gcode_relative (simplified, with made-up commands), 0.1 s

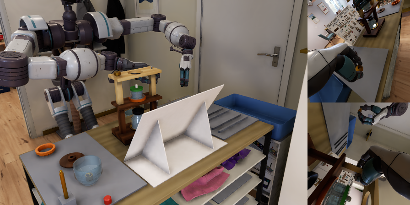R 681 128 248, 96 -9 -26, 9 100 0, 19, tips 21 37 152, 29 76 154, 5 77 154. L 567 471 132, -1 0 -100, -73 69 1, 20, tips 21 -38 153, 34 -80 154, 9 -77 154. Base. Camera 1548 -568 588, -72 58 -38, 64 77 -3

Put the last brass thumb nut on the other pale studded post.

T1 G91 G1 X0.0 Y0.0 Z0.0 A0.0 B0.0 C0.0 S4.1
T2 G91 G1 X1.8 Y-17.3 Z14.8 A0.0 B0.0 C2.7 S5.0
